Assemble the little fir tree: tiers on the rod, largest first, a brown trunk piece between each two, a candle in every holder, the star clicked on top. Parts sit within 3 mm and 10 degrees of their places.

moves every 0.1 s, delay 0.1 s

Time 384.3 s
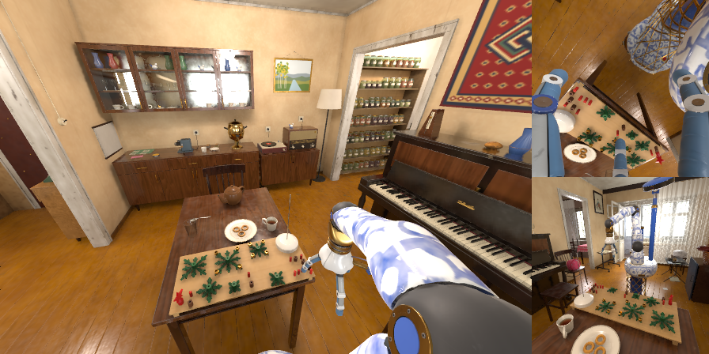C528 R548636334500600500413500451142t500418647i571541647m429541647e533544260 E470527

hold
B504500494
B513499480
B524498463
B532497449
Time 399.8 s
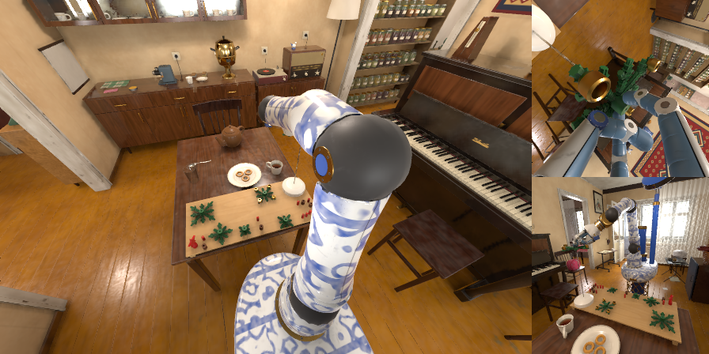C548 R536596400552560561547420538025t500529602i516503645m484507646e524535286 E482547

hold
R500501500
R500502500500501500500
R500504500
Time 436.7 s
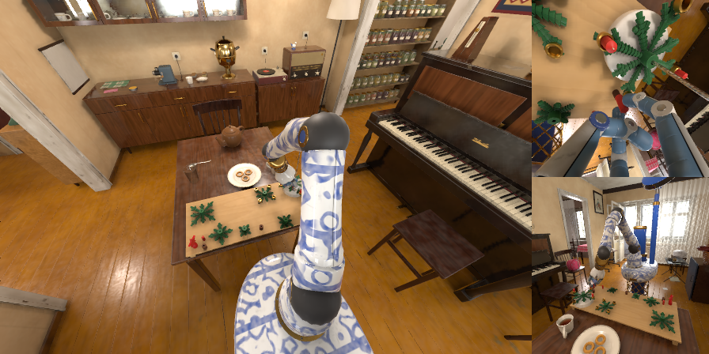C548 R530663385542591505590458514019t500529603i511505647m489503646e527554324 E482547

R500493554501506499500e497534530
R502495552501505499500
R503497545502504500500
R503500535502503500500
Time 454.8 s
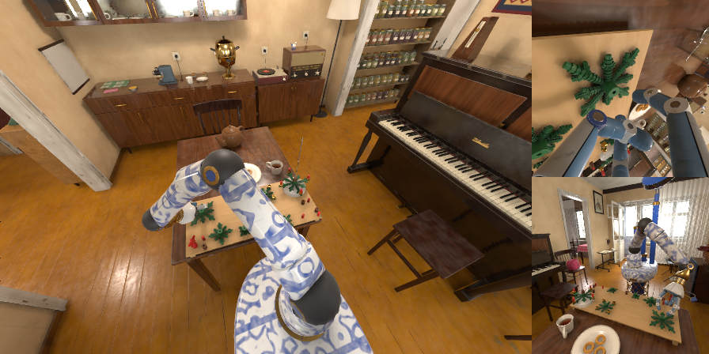C548 R423673359515576563518435574038t500528602i523513647m477513646e475573319 E482547

R501510501499499500500
R500516501
R500520500
R500517499500500500500
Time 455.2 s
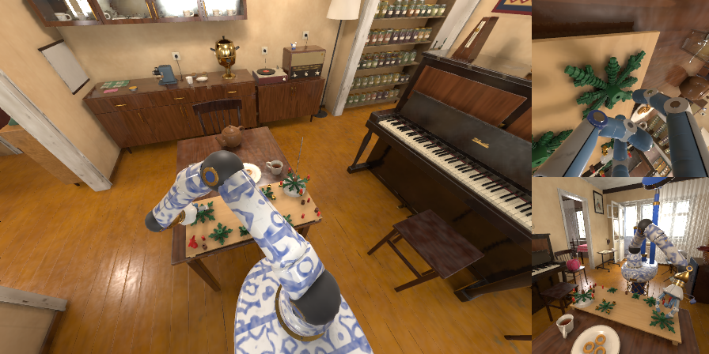C548 R423678359515577562517436575038t500528602i523513647m477513646e474575320 E482547

R501511499e497509504
R500504500
hold
R500500500
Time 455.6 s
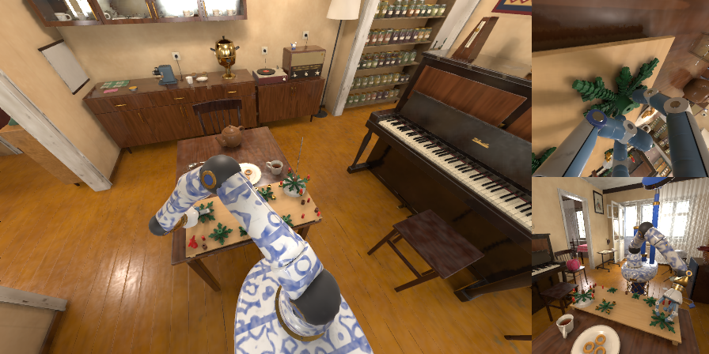C548 R423683359515577562517436575038t500528602i523513647m477513646e472578322 E482547

hold
Ri492495500m508495500
hold
Rm507496500
hold
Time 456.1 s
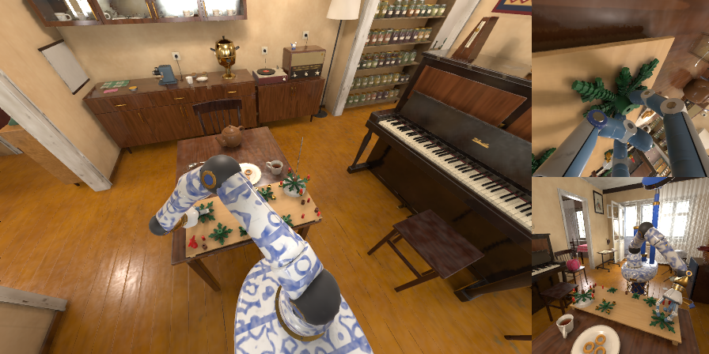C548 R423683359515577562517436575031t500528602i518510647m482510647e472578322 E482547

Ri495498499m504498499
Ri493497498m506498499
Ri492497497m507497498
Ri490497497m508497498
Ri489496496m509497497
Ri489496495m510497496
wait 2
R500495500
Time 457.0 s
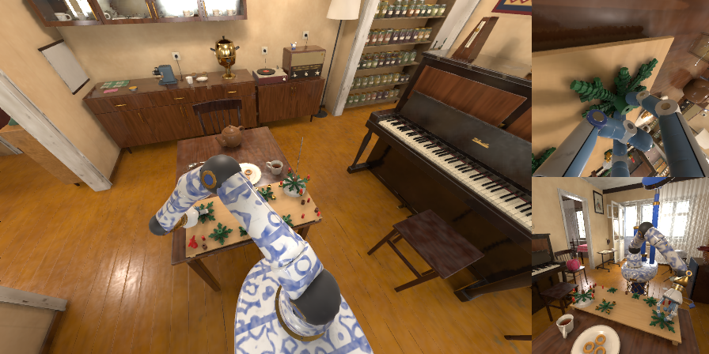C548 R423683359515577563517436575026t500528602i516508647m484508647e472578322 E482547

R501489500
R505478502500501500500
R511469504500502500500
R522463508500504500500
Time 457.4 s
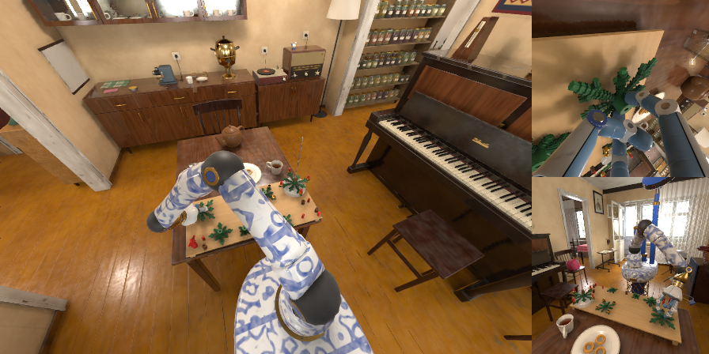C548 R424676360515577562518436575026t500528602i516507647m484507647e474575321 E482547

R532461512500506500500
R538462514500508499500e532471497
R539463515500509499500
R540465515500509499500
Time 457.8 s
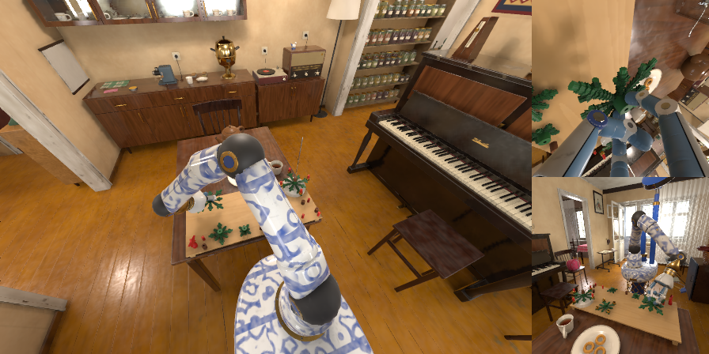C548 R438660364521577561524436573026t500528602i516507647m484507647e486562319 E482547

R541465515500510499500
R542466516500510499500
R542466516500511499500
R542466516500511499500e526483487
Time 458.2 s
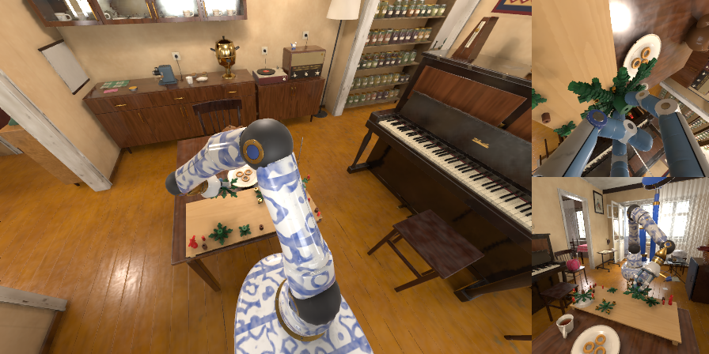C548 R456646371529577558534436569026t500528602i516507647m484507647e499551314 E482547

R542466516500511499500e525485487
R542466517501511499500e522487486
R541466516501511499500
R541466516500511499500
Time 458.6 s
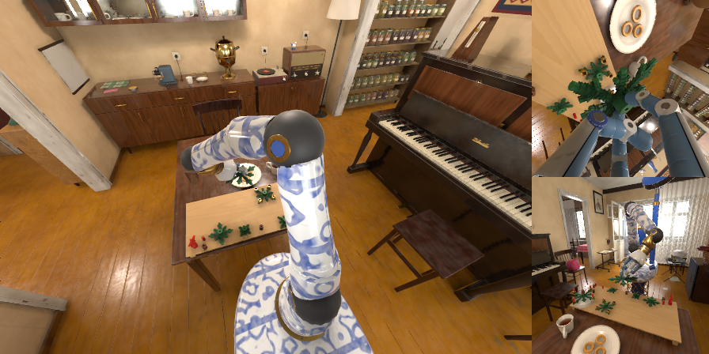C548 R474631377538576553544435562026t500528602i516507647m484507647e509544307 E482547

R541466516500511499500
R542466516500511499500
R541466516501510500500
R541466516501510500500
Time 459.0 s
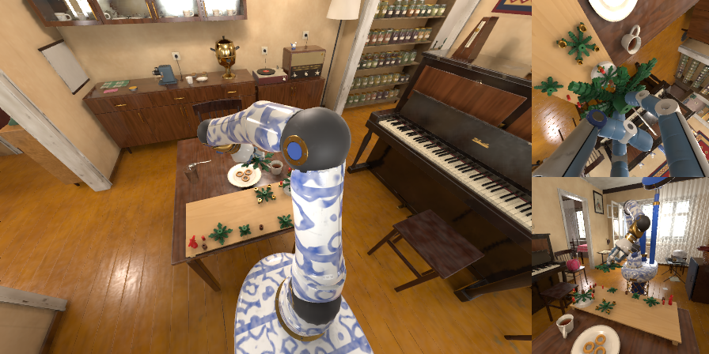C548 R492617384546576546553435555026t500528602i516507647m484507647e516540301 E482547

R541466516500510499500
R541467516500509499500
R542468516501508499500
R545474517501508499500
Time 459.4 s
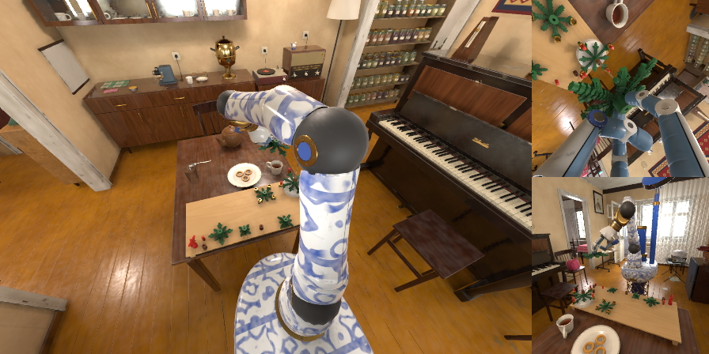C548 R510602390552576539560435547026t500528602i516507647m484507647e520539298 E482547

R546482518500507499500
R542491517500505499500e512503508
R536497514
R526501509501501499500
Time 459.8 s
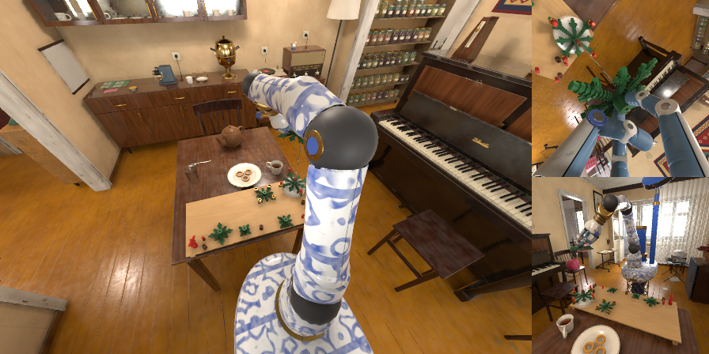C548 R529596397555576534564435541026t500528602i516507647m484507647e524539300 E482547

R515501506
R507500503
hold
hold
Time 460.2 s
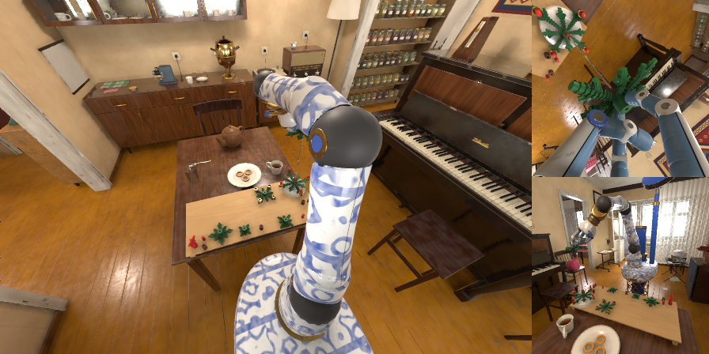C548 R535596399556575534563434541026t500528602i516507647m484507647e526540301 E482547

hold
R499504500499501500500
R500509501
R500511502499501500500
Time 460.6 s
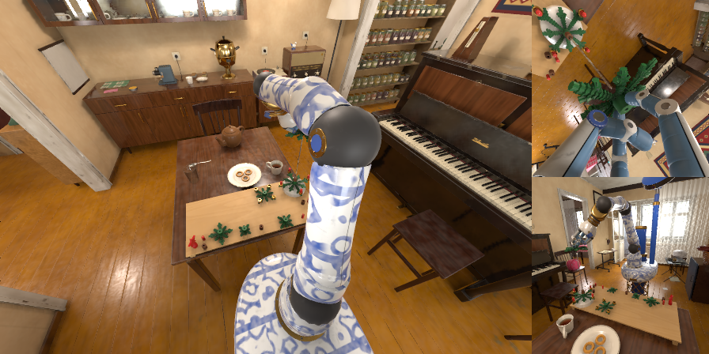C548 R535597399556575533564434541026t500528602i516507647m484507647e526540302 E482547

R500511501499501500500
R499510500
R499509500
R500511500
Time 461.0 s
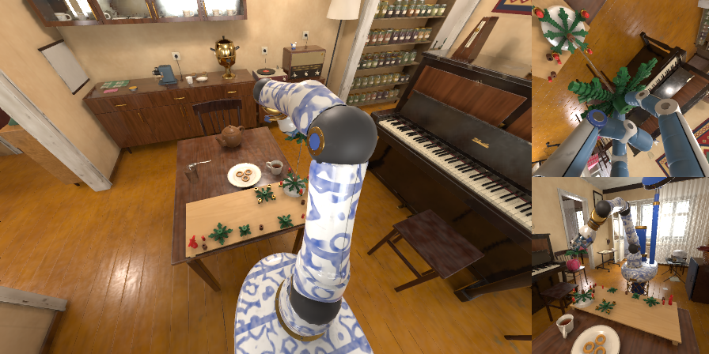C548 R535602400557576532564435541026t500528602i516507647m484507647e526541304 E482547

R500515500
R500524500
R500533500
R500542500
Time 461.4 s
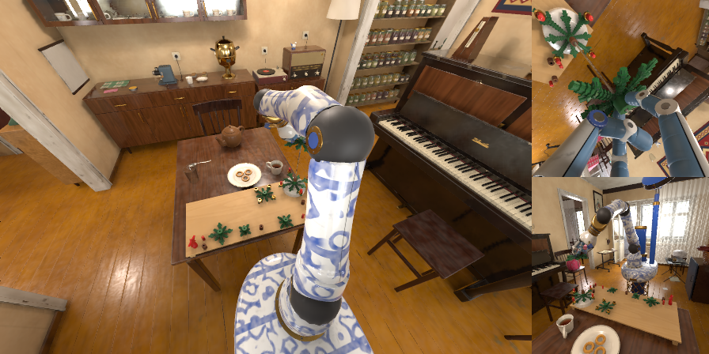C548 R535610400557576532564435541026t500528602i516507647m484507647e526542305 E482547

R500548500
R500550499e502510519
R499551499e502512521
R500551499e500514522
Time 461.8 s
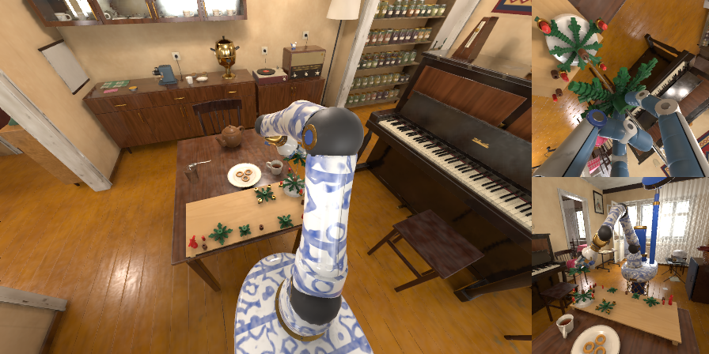C548 R535631400557576532564435541026t500528602i516507647m484507647e526545312 E482547

R500550500e498516522
R499546500e498517521
R499540500
R500530499
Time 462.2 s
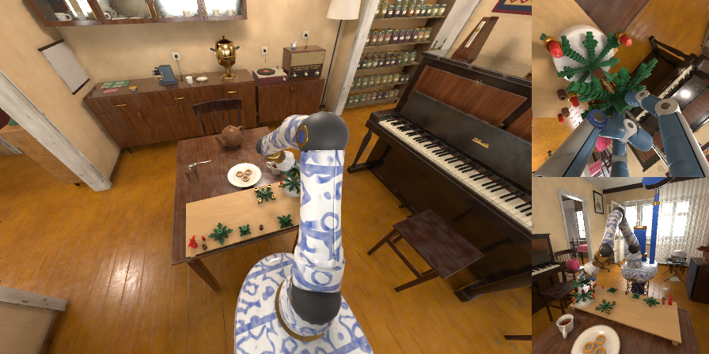C548 R535652400557576532564435541026t500528602i516507647m484507647e526552322 E482547

R500521499
R500513500
R500508500
hold
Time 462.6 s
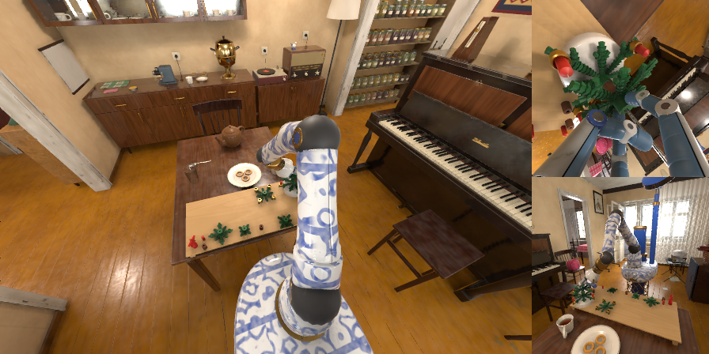C548 R535661400557576532564435541026t500528602i516507647m484507647e525556327 E482547

hold
R500500500
hold
Ri508504500m494503500
Ri509505499m490506500
Ri508505498m491505499
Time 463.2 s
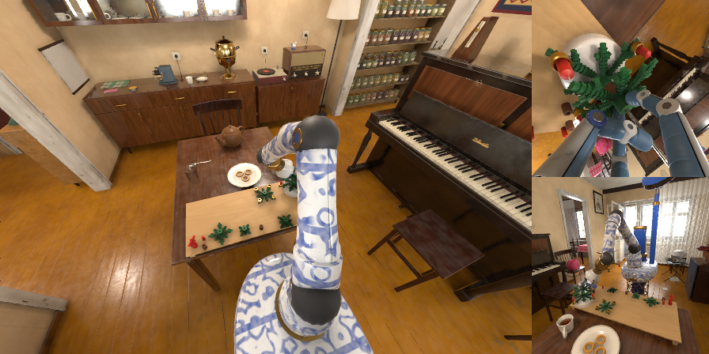C548 R535661400557576532564435541029t500528602i518508646m482508647e525557327 E482547

Ri506504500m495504500
Ri500502501m501501500
Ri498500501m503500500
hold
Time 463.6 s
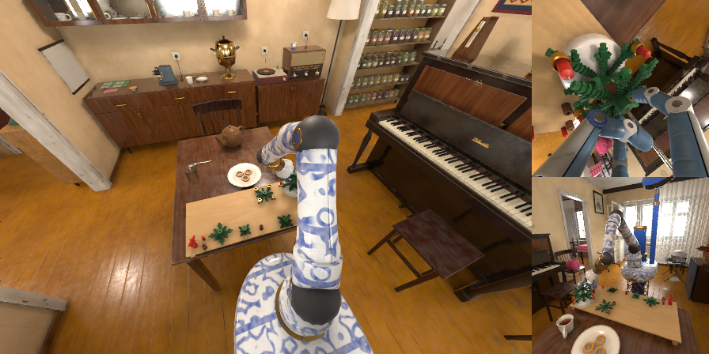C548 R535661400557576532564435541039t500528602i524513646m476513647e525557327 E482547

hold
Rm501500500
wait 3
R496498497
R490495493
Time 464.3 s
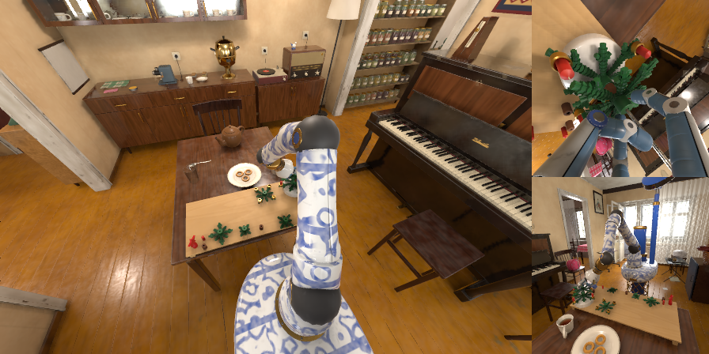C548 R535661400557576532564435541036t500528602i522512646m478512647e525557327 E482547

R482493487
R476493480499500501500
R471496470499500503500
R468499461498499504500e494487484
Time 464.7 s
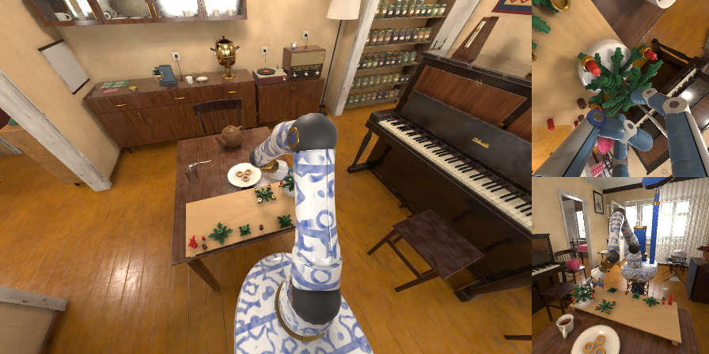C548 R526658393556577532565436541036t500528602i522512646m478512647e522554324 E482547

R469502456497498505500
R470505455496498506500
R471508454495498507500
R471509454495498507500
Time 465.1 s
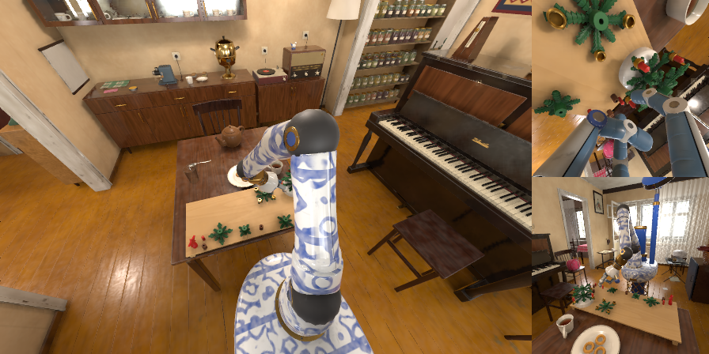C548 R513660374549582531568442545036t500528602i522512646m478512647e519548316 E482547

R472510454495498507500
R472510453495498506500
R473512454496498506500e494496492
R475513457496499506500
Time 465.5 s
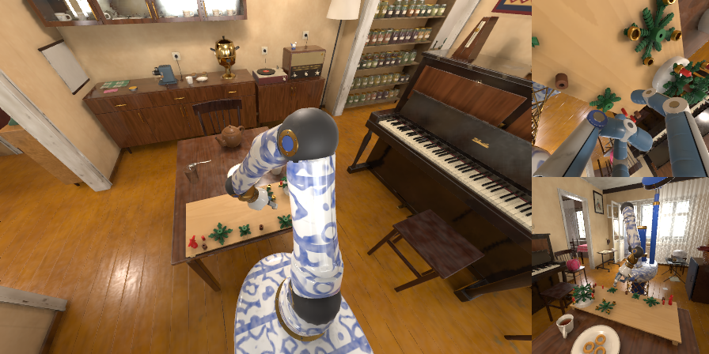C548 R500664354540587528571451551036t500528602i522512646m478512647e515544310 E482547

R479515464496499505500
R484516473
R491515485
R496513495499500501500
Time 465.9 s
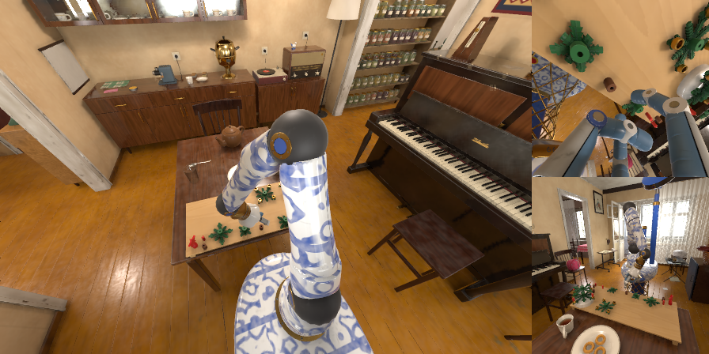C548 R492671341535590526572456553036t500528602i522512646m478512647e511545309 E482547

R499507499
R500502500
hold
hold
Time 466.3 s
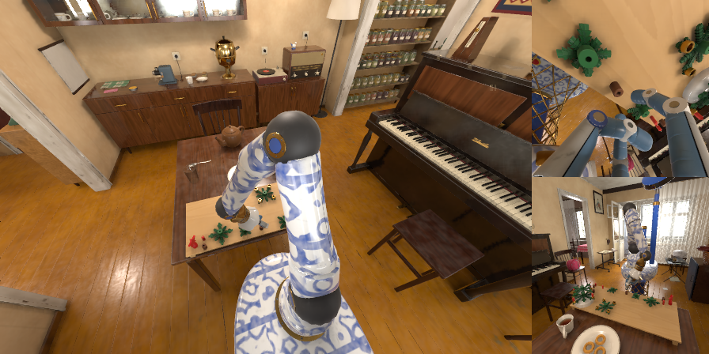C548 R491673340534590525573457554036t500528602i522512646m478512647e510547312 E482547

R501505500
R502511500
R501517501
R500519500499499500500
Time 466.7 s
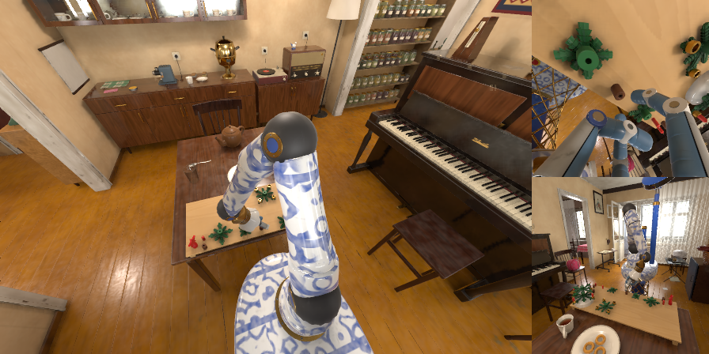C548 R492677340535590525573457554036t500528602i522512646m478512647e509548313 E482547

R500516500
R501511500
hold
hold
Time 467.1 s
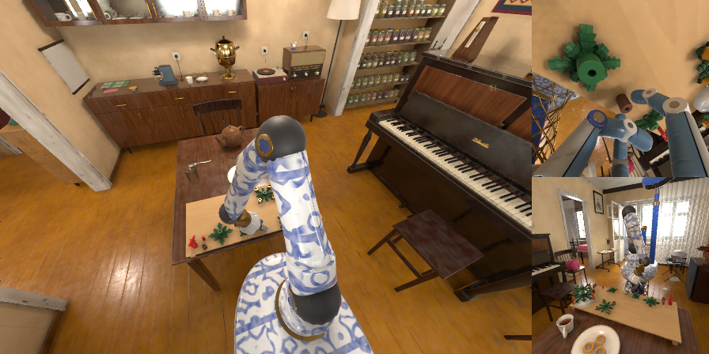C548 R492683340535591524572458555036t500528602i522512646m478512647e506552319 E482547

R500500500
hold
Ri491496500m508495500
hold
hold
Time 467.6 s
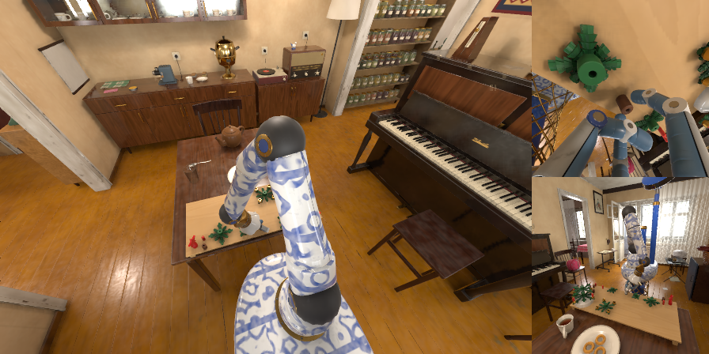C548 R492683340534591525572458555034t500528602i521511646m480512647e505553319 E482547

Ri497498500
Ri496498500m505498499
Ri494497499m508498498
Ri492496499m509497497
Ri491496497m511497496
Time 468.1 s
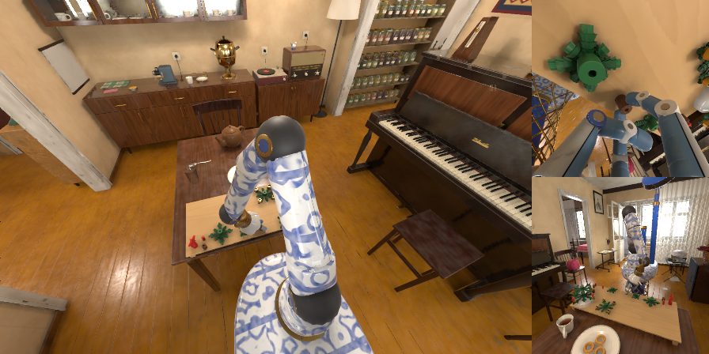C548 R492683340534591525572458555026t500528602i515508648m485508648e505553319 E482547

Ri490496496m512498495
Ri489497494m512498494
hold
hold
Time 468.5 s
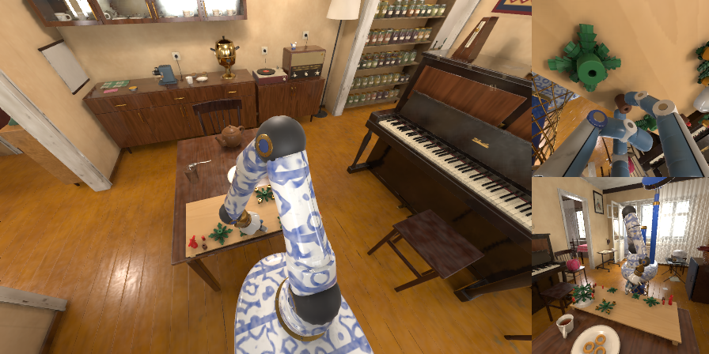C548 R492683340534591525572458555024t500528602i515506648m486507647e505553319 E482547

hold
R500495500
R500488500e508492493
R502477503e515486486
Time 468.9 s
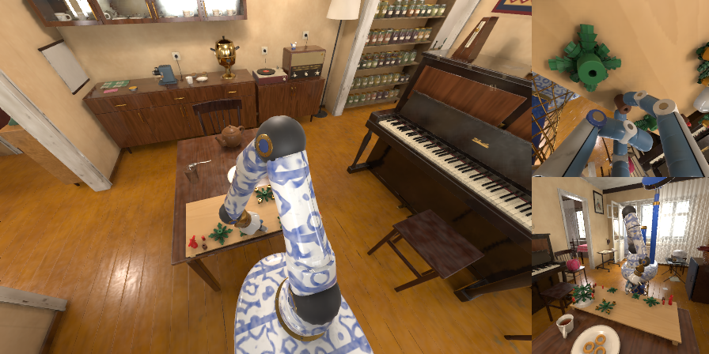C548 R492682340534591525572458555023t500528602i514505646m486508647e506552318 E482547

R506468508500501500500
R511461515
R516456521
R519455525
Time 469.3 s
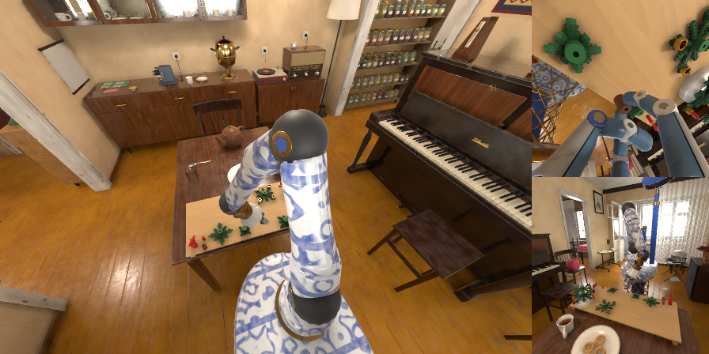C548 R494669344534591525573458554023t500528602i514504646m486508647e513544309 E482547

R520456528500501499500
R520457529
R521457529501501499500
R521457529
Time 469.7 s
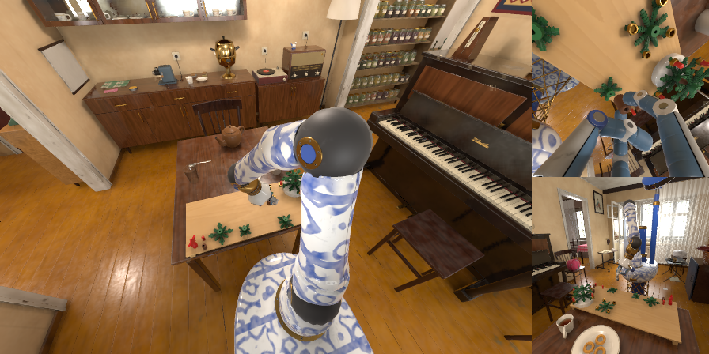C548 R503650355534591524573458554023t500528602i514504646m486508647e521538295 E482547

R521458530500501499500
R522458530500501499500
R522458530501501499500
R522458529501501499500
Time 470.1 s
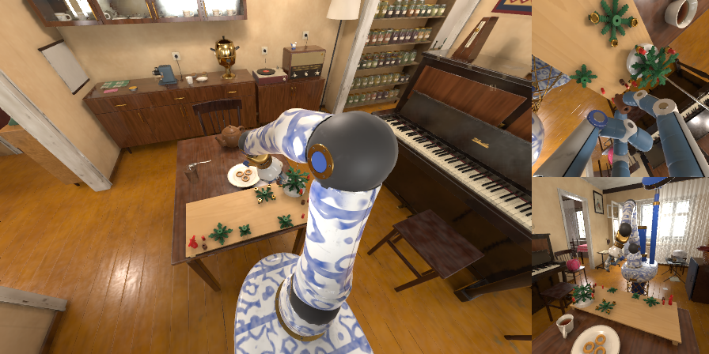C548 R512632367535591524574458553023t500528602i514504646m486508647e523536289 E482547

R521459530
R522459531500501499500
R522459531501501499500e510504515
R523461531501501499500
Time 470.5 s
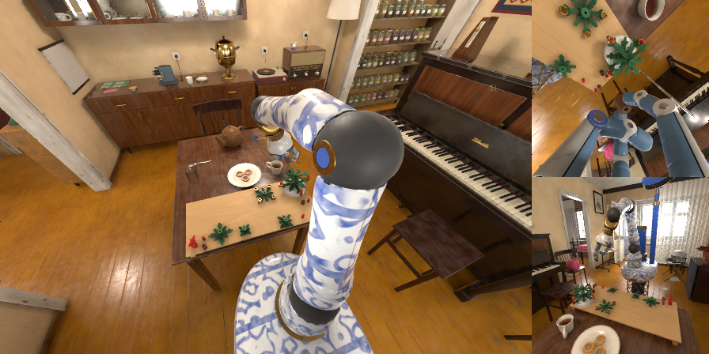C548 R521614380535590524574457551023t500528602i514504646m486508647e525536291 E482547

R523463532
R521471530
R519480527
R515490520
